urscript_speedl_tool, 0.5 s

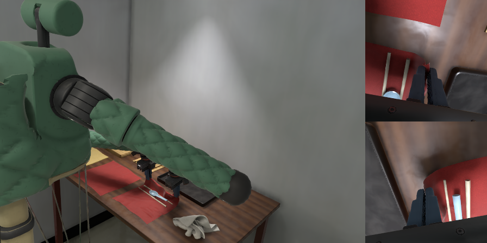R 52 907 1356, 11 99 12, -65 16 -74, 2. L -104 907 1499, 11 99 12, 65 -16 74, 7. Base. Camera 957, 3 35 94, 100 -9 0

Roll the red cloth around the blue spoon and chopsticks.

speedl(in_tool([0.001, 0.043, -0.017, 0.47, -0.01, 0.01]), a=5) # right
rq_move(247) # right
speedl(in_tool([0.000, -0.043, -0.017, -0.48, 0.00, 0.00]), a=5) # left
rq_move(241) # left
set_base([0.000, 0.000, 0.000])
